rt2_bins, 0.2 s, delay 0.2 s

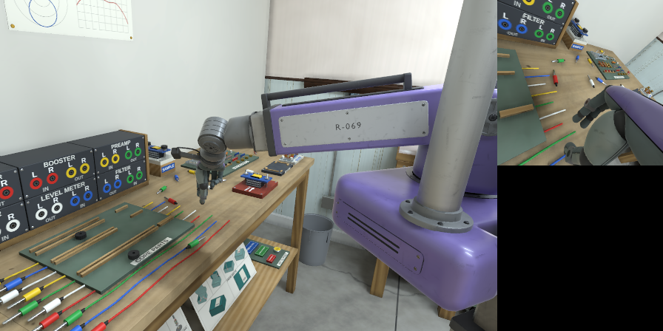R 486 361 95, 2 5 -100, 97 -24 0, 31, tips 15 22 121, 23 68 123, 6 68 122, -9 31 78, -18 32 70. Base. Camera -312 568 466, 87 -37 -32, -38 -92 5

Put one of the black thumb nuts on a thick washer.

0 108 160 128 125 128 171 165 128 130 128 128 128 128 128 128 128 128 128 128 128 128 128 128 128 128
